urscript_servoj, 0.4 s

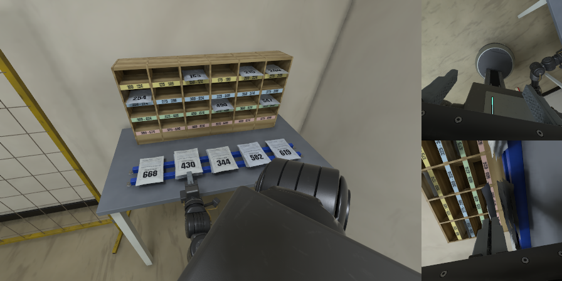R joints -14 6 -18 118 64 -7 79, 429 -413 836, 72 -70 0, 0 0 -100, 3. L joints 162 20 -100 114 -72 68 -171, 300 119 1289, 0 0 -100, 0 -100 0, 110. Torso joints 693. Base. Head -57 39. Camera 98 -72 1401, 43 -65 -63, -83 -55 0
servoj([-0.2500, 0.1009, -0.3139, 2.0674, 1.1133, -0.1169, 1.3741]) # right
rq_move(248) # right
servoj([2.8261, 0.3520, -1.7405, 1.9883, -1.2597, 1.1821, -2.9774]) # left
rq_move(0) # left
set_torso([0.693])
set_base([0.000, 0.000, 0.0000])
set_head([-0.9863, 0.6797])

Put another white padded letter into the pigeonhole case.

servoj([-0.1068, 0.1051, -0.2643, 2.2051, 1.1267, -0.2989, 1.1561]) # right
rq_move(255) # right
servoj([2.8248, 0.3506, -1.7408, 1.9876, -1.2592, 1.1811, -2.9772]) # left
set_base([0.000, 0.000, -0.0002])
